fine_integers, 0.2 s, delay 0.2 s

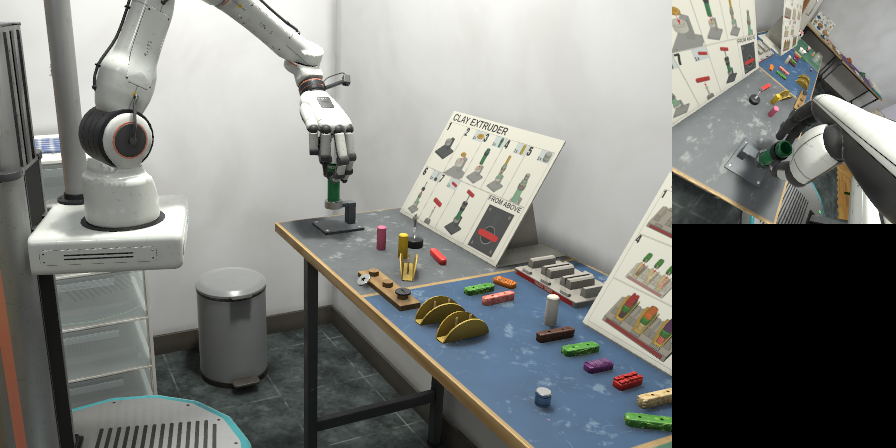R 534 161 144, -1 -1 -100, 31 -95 0, 41, tips 21 35 176, 33 97 178, 9 97 178, -14 57 92, -31 56 83. Base. Camera 278 -1434 549, 15 94 -32, 99 -16 1
53402,16133,14439,30962,4891,-191,4069,2080,3534,17648,3341,9729,17846,901,9737,17775,-1370,5736,9238,-3054,5557,8336,0,0,0

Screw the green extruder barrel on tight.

53343,16001,14541,26571,16641,-81,4063,2096,3549,17649,3338,9722,17847,906,9710,17766,-1373,5764,9395,-2990,5558,8444,-2,7,2
